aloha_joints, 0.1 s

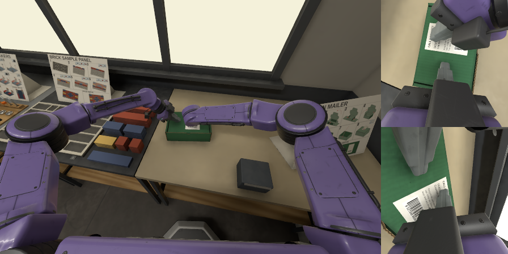R joints 103 7 58 79 -106 -62 20, 662 6 892, 71 1 -70, 70 0 71, 0. L joints 98 34 67 77 -40 -53 -52, 626 89 893, 19 -54 -82, -98 -1 -21, 0. Torso joints 714. Base. Head 2 50. Camera 124 2 1426, 65 2 -76, 3 -100 0
[1.704, 0.596, 1.171, 1.343, -0.704, -0.923, -0.913, 0.00, 1.794, 0.119, 1.007, 1.383, -1.848, -1.082, 0.348, 0.00, 0.714, 0.000, 0.000, 0.000, 0.030, 0.868]

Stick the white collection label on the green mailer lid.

[1.687, 0.583, 1.168, 1.321, -0.703, -0.926, -0.922, 0.00, 1.830, 0.154, 0.996, 1.543, -1.875, -1.152, 0.483, 0.00, 0.713, 0.000, 0.000, 0.000, 0.029, 0.867]
